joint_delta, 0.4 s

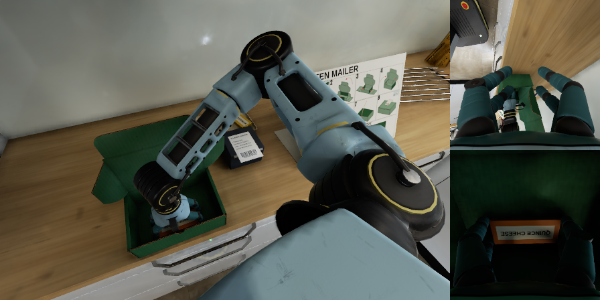R joints 98 34 -122 125 -105 65 26, 345 -103 19, 5 -2 -100, -40 -92 0, 111, tips 19 -63 132, 19 64 132, -19 65 131, -19 -63 132. L joints 76 84 -76 126 -76 62 33, 420 217 169, 21 -49 -84, 97 -2 25, 39, tips 18 28 131, 19 -27 131, -19 -27 131, -19 27 131. Torso joints 772. Base. Head -44 50. Camera 109 -53 568, 46 -45 -77, -69 -72 0

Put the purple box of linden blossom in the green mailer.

R633568588576670588454501t500499500i500500500m500499500r500499500 L500501500501500500500501t500499499i500500500m500500500r500500500 B500500500 E501500
